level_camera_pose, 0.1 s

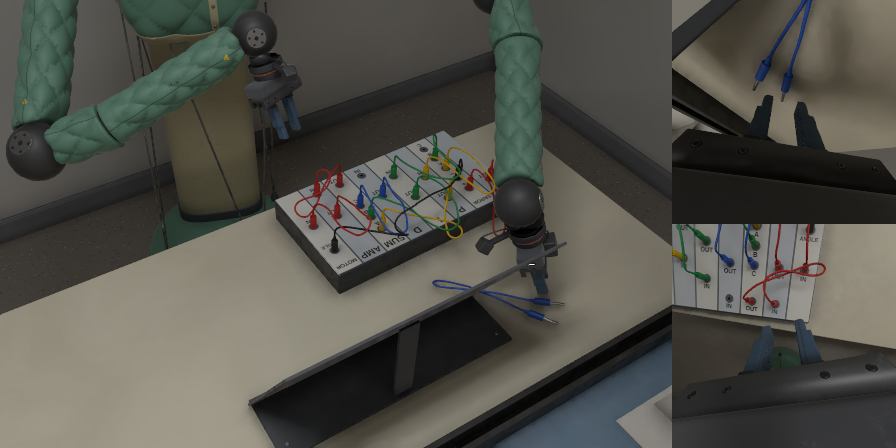R -99 905 1217, 29 93 -23, -62 0 -79, 29. L 403 1068 940, 37 93 -7, 20 0 98, 29. Camera 1938, 0 70 72, 100 0 0
R475726554529593477438500421029 L601767485537593493520500598029

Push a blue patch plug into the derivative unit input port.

L601772485537593493519500598029
